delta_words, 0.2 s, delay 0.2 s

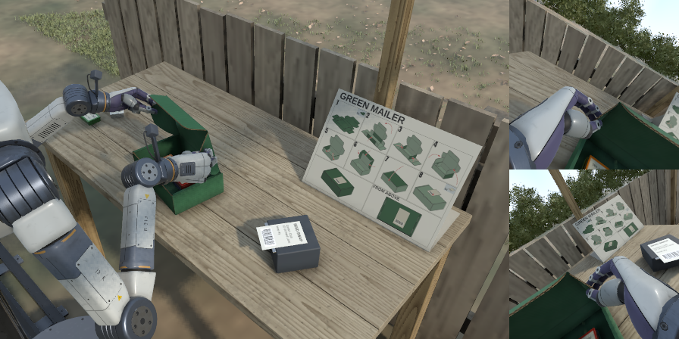R -144 772 992, 8 45 89, 100 0 -9, 0, tips 16 40 125, 24 55 125, 6 55 125, -10 42 56, -22 41 51. L -310 772 1216, 88 45 -18, -21 1 -98, 0, tips 16 -39 124, 23 -55 125, 6 -54 125, -10 -42 57, -22 -41 51. Base. Camera 956, 0 64 77, 100 1 0

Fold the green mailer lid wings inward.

R right 9 up 2 away 1 tipnear 1 ccw 4t500499500i500499500m500499500r500500500l501500501 L right 1 up 1 away 9 cw 4 tipleft 1 close 1t500501500i500501500m500501500r500500500l500500500 B500500500
